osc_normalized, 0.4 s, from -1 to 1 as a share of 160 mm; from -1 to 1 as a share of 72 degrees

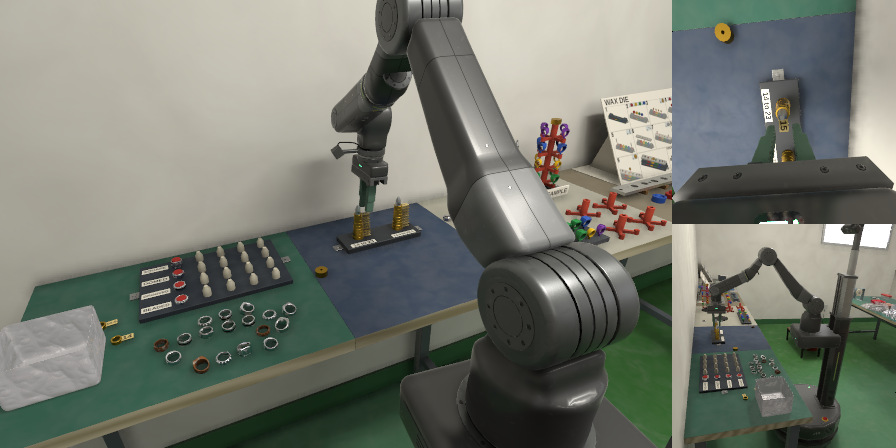R 686 -5 909, -1 8 -100, 99 12 0, 24. Base. Camera -219 316 1358, 86 -22 -47, -27 -96 -3

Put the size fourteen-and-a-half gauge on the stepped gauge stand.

[-0.101, 0.354, 0.319, 0.015, 0.004, 0.007, 0.57, 0.000, 0.000, 0.000]
